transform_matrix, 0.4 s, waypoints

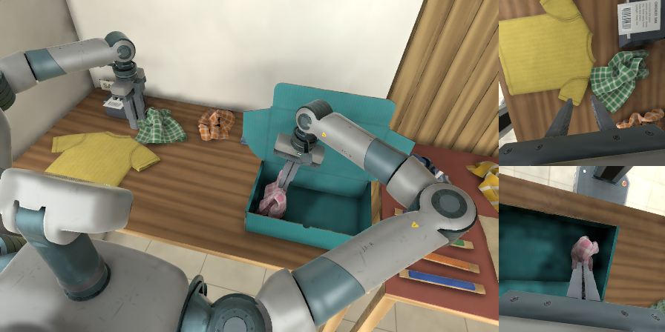R 548 -253 114, 0 18 -98, 0 98 18, 3. L 670 271 147, 0 0 -100, 100 0 0, 44. Base. Camera -126 -287 840, 70 15 -70, 24 -97 3
right matrix: -1.000 0.000 0.003 0.548 0.001 0.983 0.184 -0.253 -0.003 0.184 -0.983 0.114; gripper: 0.003
left matrix: -0.002 1.000 0.000 0.670 1.000 0.002 -0.001 0.271 -0.001 0.000 -1.000 0.147; gripper: 0.044
base: 0.000 0.000 0.000

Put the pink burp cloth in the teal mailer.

right matrix: -1.000 -0.001 0.000 0.548 -0.001 0.946 0.325 -0.315 0.000 0.325 -0.946 0.055; gripper: 0.004
left matrix: -0.002 1.000 0.000 0.671 1.000 0.002 -0.001 0.271 -0.001 0.000 -1.000 0.147
